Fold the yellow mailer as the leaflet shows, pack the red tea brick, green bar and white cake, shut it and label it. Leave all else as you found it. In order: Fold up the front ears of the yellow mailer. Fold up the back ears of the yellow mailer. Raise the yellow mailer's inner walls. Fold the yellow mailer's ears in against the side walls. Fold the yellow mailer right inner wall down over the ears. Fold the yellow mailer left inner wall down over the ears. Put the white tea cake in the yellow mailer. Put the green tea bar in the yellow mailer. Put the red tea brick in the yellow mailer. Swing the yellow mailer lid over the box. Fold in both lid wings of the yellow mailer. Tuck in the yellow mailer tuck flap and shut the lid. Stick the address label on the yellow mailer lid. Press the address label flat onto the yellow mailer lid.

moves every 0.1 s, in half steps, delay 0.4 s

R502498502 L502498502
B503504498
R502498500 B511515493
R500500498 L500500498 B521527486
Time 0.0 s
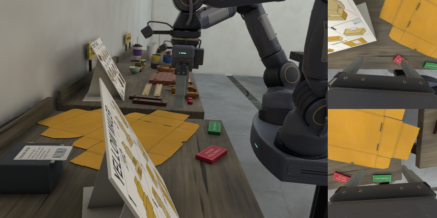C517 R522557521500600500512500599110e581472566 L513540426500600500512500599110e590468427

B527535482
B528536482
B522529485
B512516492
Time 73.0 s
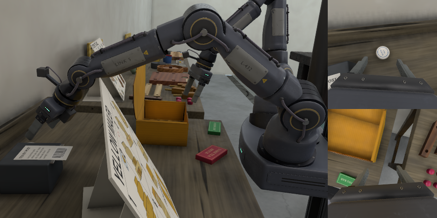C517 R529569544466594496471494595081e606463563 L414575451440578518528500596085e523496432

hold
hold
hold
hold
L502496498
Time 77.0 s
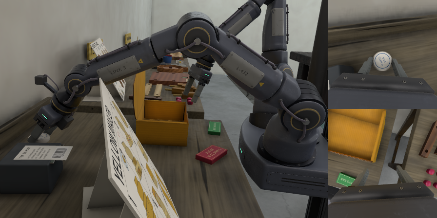C517 R529569544466594496471494595081e606463563 L417579452441579519531500595057e520501433

L610474485500506500500
L610474483500506498500
L608474483500506498500
L606474485500506498500
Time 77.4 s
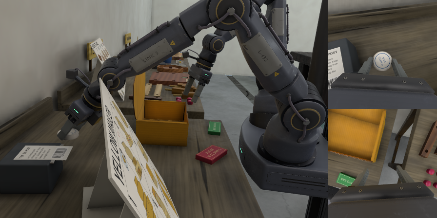C517 R529569544466594496471494595081e605463563 L439574449442579521534500594057e535484425

L608474485500506500500
L606474489500506500500
L600476496500506500500
L586480514500506498500
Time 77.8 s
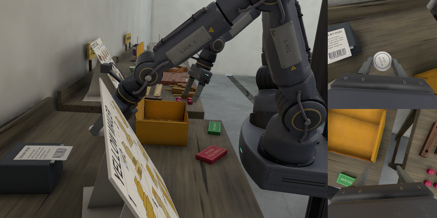C517 R529569544466594496471494595081e605463563 L462568445443579524538500592057e552473418

L570486534500504498500
L548494560500504498500
L534498584500506500500
L520502600500506500500
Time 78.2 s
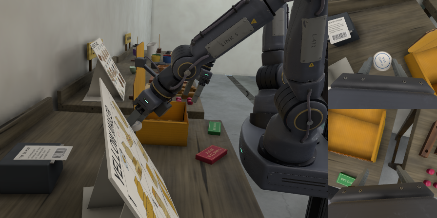C517 R529569544466594496471494595081e605463563 L483563444444579526542500591057e572467413

L515504610500506500500
L513504612500506500500e466486574
L513502612500506500500e474486588
L513502612e482490594
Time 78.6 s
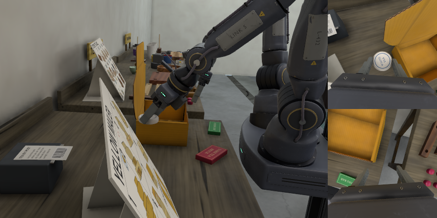C517 R529569544466594496471494595081e605463563 L493562458445579528546500589057e579465415

L513504612502506500500e488498594
L510502604502506502500e492502586
L510502592
L508502562500504500500
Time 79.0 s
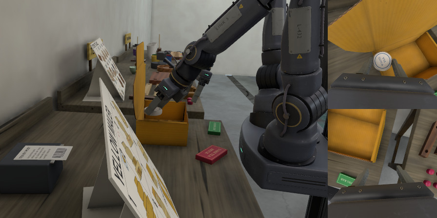C517 R529569544466594496471494595081e605462562 L495564481447580530549500587057e572462429

L506500532
L502498510
L502500502502500500500
L502500498
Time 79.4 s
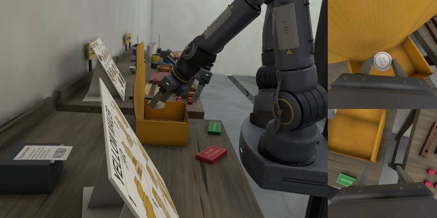C517 R529569544466594496471494595081e605462563 L497565502447579531552500586057e571462448

hold
hold
hold
L502534500
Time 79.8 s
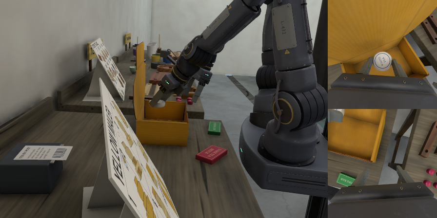C517 R529569544466594496471494595081e605462563 L497565505448579532553500585057e570463451

L504570500
L504584500
L504574500
L502562500
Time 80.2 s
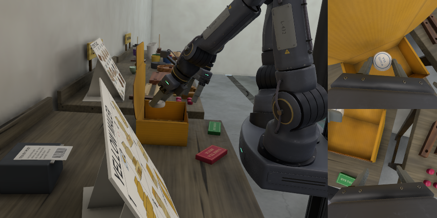C517 R529569544466594496471494595081e605462563 L497565505448579533553500585057e570463450

L502548498
L502528498500502500500
L502512498500502500510
hold
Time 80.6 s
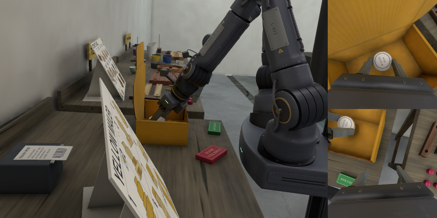C517 R529569544466594496471494595081e605462563 L497582505448579532553500585057e567468470

hold
hold
hold
hold
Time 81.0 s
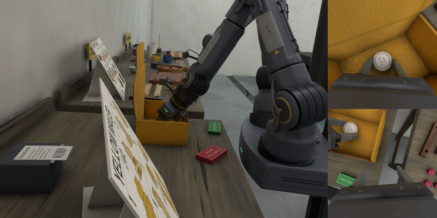C517 R529569544466594496471494595081e605462563 L497588505448579533553500585057e565473478

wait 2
R514502484504486496490 L502472498
R524504468506470492500 L502442498
R530506460508462490500 L502418496
R530506462508462490500 L500410488
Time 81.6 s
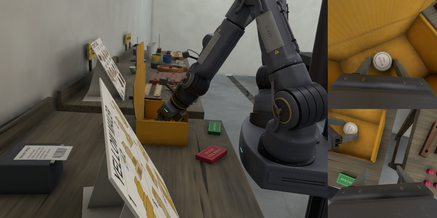C517 R529569544466594496471494595081e605462563 L497588505448579533553500585067e565473478

R530506462508464492500 L498418470500498498500
R528506462508464492500 L498430450
R528508462508464490500 L498450426498496496500
R528508462508462490500 L498464408498496494500
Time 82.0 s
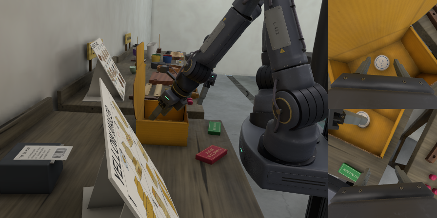C517 R533571538473596494451492587071e604462562 L498575504448579533553500585067e568467465

R528508462508462490500 L494476398498494494500
R526506464508464492500 L489484394498494494500
R526508464508464492500 L483488392498496492500
R526508464508464492500 L479490392500496492500
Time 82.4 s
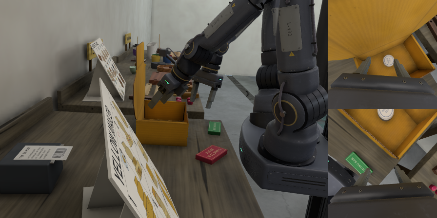C517 R539572530481598493429491570071e602462560 L497562492450581531551499586067e570462439

R526508464508464490500 L477492394498496494500
R526506464508464490500 L475490392498496494500
R526508466506464490500 L475490394498494494500
R524508468506466492500 L475492394498494494500
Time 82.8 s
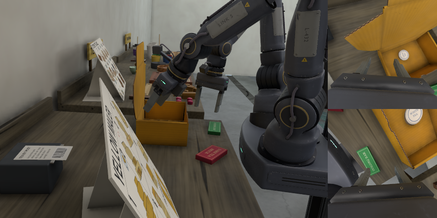C517 R544574523489599496412492548071e598462557 L494559470453583529548497587067e575464421

R516506480504478496500 L478492400498496494500
L482492412498496496500
L488494440
L496498470498498498500
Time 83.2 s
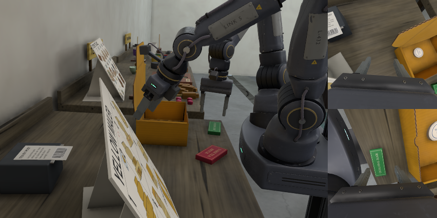C517 R549576515497600499403497522071e593462553 L488557447456586526545496589067e578464415

L498498490
hold
hold
L504498502
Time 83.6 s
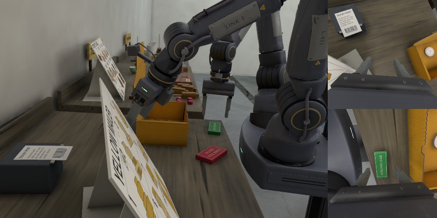C517 R551577513498600500401498516071e591462551 L485556431458587525543495590067e577465414

R502504502
R504524504500502498500
R506544506500504496500
R506548506500504496500
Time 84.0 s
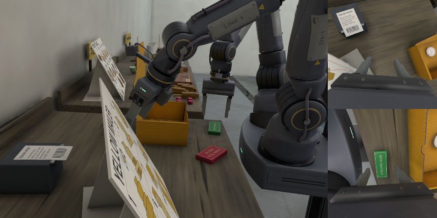C517 R551577513498600500401498516071e591462551 L484556430458587524542495591067e577465414

R506542506
R504534504500502500500
R504526502
R502514500
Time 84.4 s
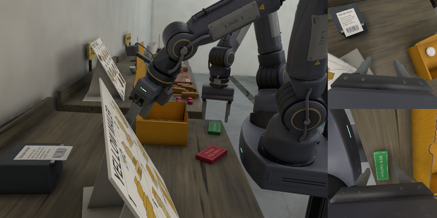C517 R551583514500600500402500518071e587463548 L484556430458587524542495591067e577465414

hold
hold
R502498502500500500469
hold
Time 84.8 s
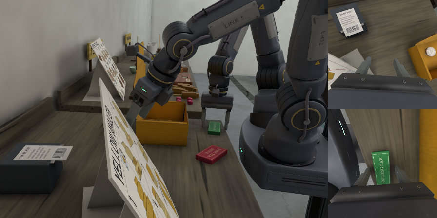C517 R552590514500600500402500519071e581465544 L484556430458587524542495591067e577465414

R500500500
hold
hold
hold
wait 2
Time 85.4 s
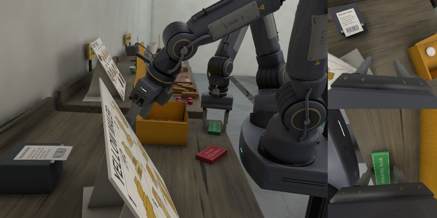C517 R551590514500600500402500519056e580465543 L484556430458587524542495591067e577465414

R500474502500502500500
R498450502500506500500
R492440504498516500500
R486446508500526500500e542490520
R480452512500534500500
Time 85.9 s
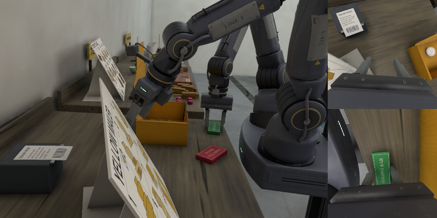C517 R551590514501600501402501519045e580465543 L484556430458587524542495591067e577465414

R478452510500538500500
R478454512500538500500
R476456512502538500500
R472458512500538500500
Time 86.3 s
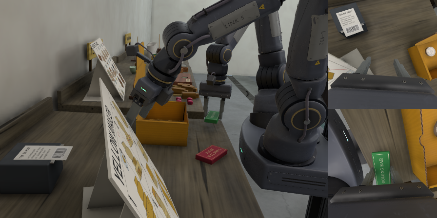C517 R549578516501600500405500532045e589463549 L484556430458587524542495591067e577465414

R468466510500538502500
R462476510500538502500
R456486506500538500500
R452494504500538500500
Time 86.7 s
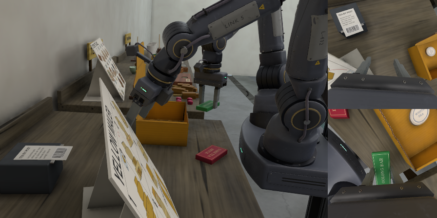C517 R543569518501600500418501558045e594462552 L484556430458587524542495591067e577465414

R450498504502538500500
R450502502500538500500
R450504502500538502500
R450504502500538502500
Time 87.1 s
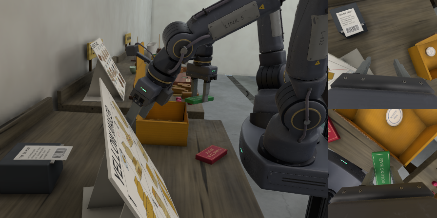C517 R534564520501600500438501578045e592462551 L484556430458587524542495591067e577465414

R452504502500538500500
R450504502500538500500
R450504502500538502500
R452504502500538502500
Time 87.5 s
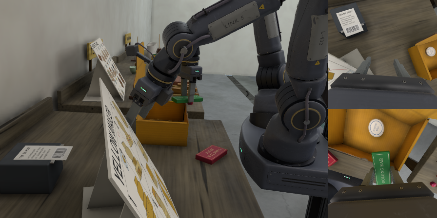C517 R523565520500600500462500593045e585463546 L484556430458587524542495591067e577465414

R460502502500532500500
R472500502500520500500
R486500500500510502500
hold
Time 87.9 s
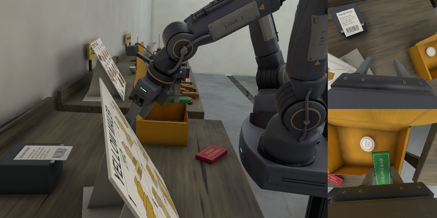C517 R512566520501600500490500599045e577466540 L484556430458587524542495591067e577465414

hold
hold
R502534502
R502570502e466518480
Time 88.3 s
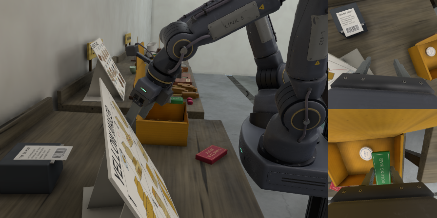C517 R507567520500600500504500600045e572468537 L484556430458587524542495591067e577465414

R502584502500502500500
R502574502
R502562502
R504546500
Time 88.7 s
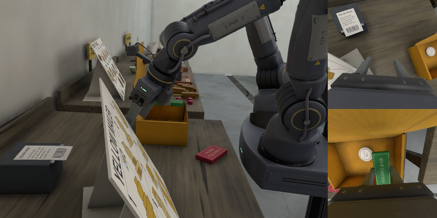C517 R507572520500600500503500600045e571469537 L485556430458587524542495591067e577465414

R502526500
R502510502500500500510
hold
R502500502
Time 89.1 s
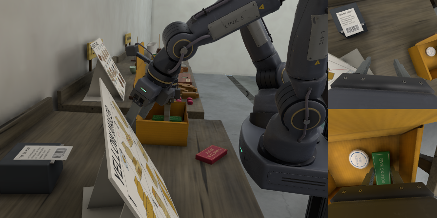C517 R507587520500600500504500600045e563474533 L484556430458587524542495591067e577465414

hold
R502500500
hold
hold
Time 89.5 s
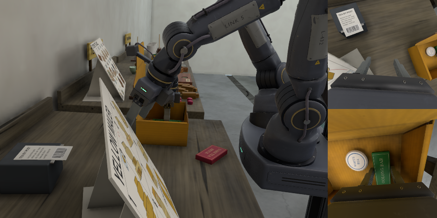C517 R507589520500600500504500600054e561475532 L484556430458587524542495591067e577465414

hold
R502470502
R502438502
R504416498500498500500
R510410492500496500526
R526418478500490500500
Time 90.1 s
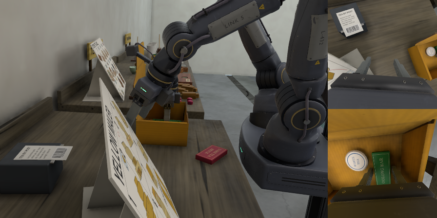C517 R507589520501600500504500600055e561475532 L484556430458587524542495591067e577465414

R542434464500482500500
R558456448500472500500
R572472436500466500500
R580480428500462500500
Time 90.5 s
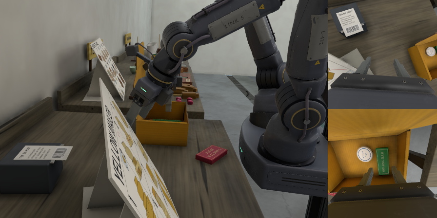C517 R508572519500600500502500600055e570470535 L484556430458587524542495591067e577465414

R580484426500462498500
R568496416500460498500
R554508406498460500500
R538524400498460500500
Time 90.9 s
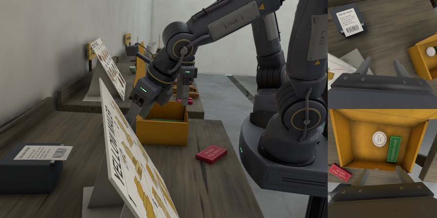C517 R521563507500600500481499598081e580465537 L484556430458587524542495591067e577465414

R528534398500460500500e478518432
R522538396500460500500e474524426
R522536400498462500500e474528432
R522534404498464500500e476530434
